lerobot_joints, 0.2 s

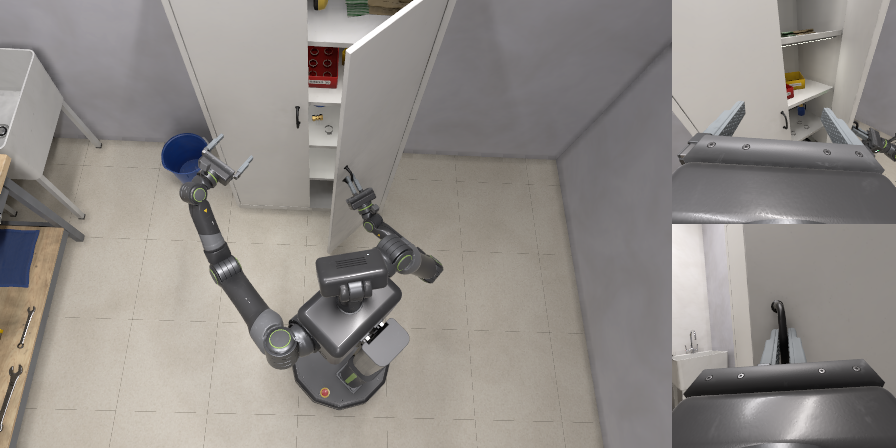R joints -21 27 111 -128 -33 -30, 444 -416 1054, 87 -17 46, -20 -98 1, 11. L joints 72 5 70 -105 71 134, 678 -77 1373, 23 -97 -9, -96 -21 -19, 110. Torso joints 781. Camera -83 275 2737, 23 -28 -93, -69 -72 5
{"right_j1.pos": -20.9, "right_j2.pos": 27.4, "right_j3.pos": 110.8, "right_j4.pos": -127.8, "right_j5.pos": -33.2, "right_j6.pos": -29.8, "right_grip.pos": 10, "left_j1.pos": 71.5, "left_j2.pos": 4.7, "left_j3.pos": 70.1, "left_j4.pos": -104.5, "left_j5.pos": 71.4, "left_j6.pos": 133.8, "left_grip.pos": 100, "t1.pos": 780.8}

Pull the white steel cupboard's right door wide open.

{"right_j1.pos": -30.3, "right_j2.pos": 34.3, "right_j3.pos": 113.1, "right_j4.pos": -132.5, "right_j5.pos": -39.3, "right_j6.pos": -17.5, "right_grip.pos": 0, "left_j1.pos": 71.5, "left_j2.pos": 4.7, "left_j3.pos": 70.0, "left_j4.pos": -104.6, "left_j5.pos": 71.4, "left_j6.pos": 133.7, "left_grip.pos": 100, "t1.pos": 780.9}
